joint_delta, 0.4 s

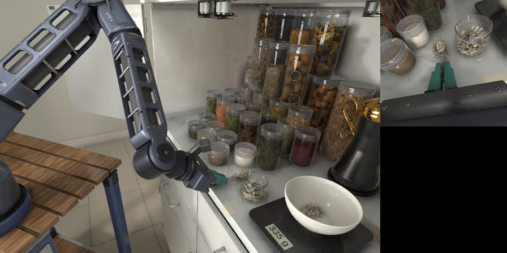R joints 105 -52 115 136 138 70 52, 713 216 18, 59 59 -55, 71 -71 0, 6. Camera 818 -293 453, -33 83 -46, 93 37 0

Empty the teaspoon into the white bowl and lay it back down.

R486545460499465490511494
